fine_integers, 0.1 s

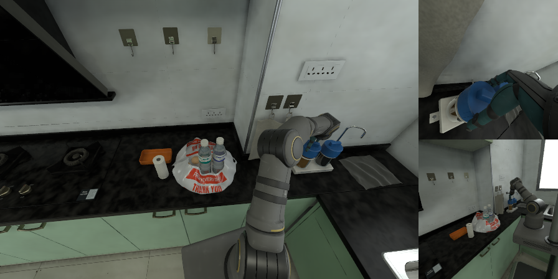R 400 -482 176, 0 0 -100, 46 -89 0, 81, tips 13 -10 103, 17 86 105, 3 89 105. Base. Head -16 44. Camera 19 135 728, 69 -20 -69, -28 -96 0
40020,-48166,17609,-30481,-7440,38,8060,1267,-1028,10315,1731,8629,10512,315,8916,10521,0,0,0,-2808,7683

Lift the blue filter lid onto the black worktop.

39979,-48162,16728,-30497,-7438,27,7933,1267,-328,10415,1731,8529,10512,315,8616,10521,8,-22,0,-2822,7682
